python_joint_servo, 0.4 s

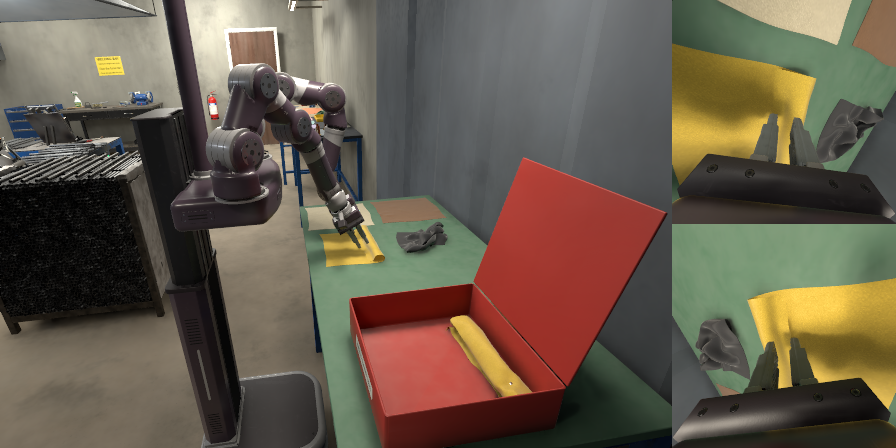R joints -48 31 90 32 -71 21 24, 405 72 49, 47 0 -88, -88 0 -47, 20. L joints 1 47 45 103 -2 -43 -90, 404 193 50, 47 -1 -88, 88 0 47, 20. Torso joints 874. Base. Camera 187 -1088 631, 10 91 -40, 99 -13 -4
right.servo_j([-0.829, 0.540, 1.567, 0.564, -1.243, 0.375, 0.417])
right.gripper.move(0.020)
left.servo_j([0.023, 0.813, 0.781, 1.805, -0.030, -0.747, -1.570])
left.gripper.move(0.020)
torso.move(0.874)
base.move(0.000, 0.000, 0.000)

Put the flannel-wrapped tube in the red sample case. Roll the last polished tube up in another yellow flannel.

right.servo_j([-0.832, 0.536, 1.559, 0.579, -1.232, 0.376, 0.408])
left.servo_j([0.018, 0.809, 0.777, 1.808, -0.024, -0.735, -1.572])
